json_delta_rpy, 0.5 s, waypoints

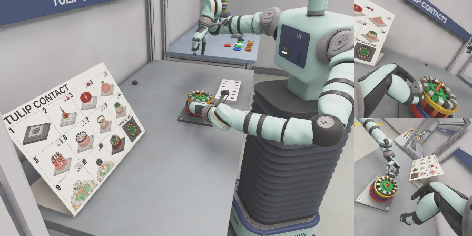R 437 -151 230, 0 0 -100, 78 63 0, 27, tips 13 12 105, 13 66 105, 5 36 62. L 487 41 87, -32 -88 -35, -94 34 0, 17, tips 13 -19 104, 13 -59 105, 5 -37 56. Base. Camera 749 912 563, -17 -84 -51, -98 20 1

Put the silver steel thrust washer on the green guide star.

{"right": {"position": {"x": -0.1, "y": 0.3, "z": 0.1}, "thumb": {"thumb_x": -0.1, "thumb_y": 0.3, "thumb_z": 0.0}, "middle": {"middle_x": 0.0, "middle_y": -0.2, "middle_z": -0.6}}, "left": {"position": {"x": -6.3, "y": -15.4, "z": 46.0}, "rotation": {"roll": 24.1, "pitch": -7.7, "yaw": -15.2}, "grip": 0.02, "thumb": {"thumb_x": 1.1, "thumb_y": -8.7, "thumb_z": -1.8}, "index": {"index_x": 1.1, "index_y": 9.5, "index_z": -1.9}, "middle": {"middle_x": 0.0, "middle_y": -0.5, "middle_z": -2.5}}, "base": {"forward": -0.1, "left": 0.1, "turn_left": 0.0}}
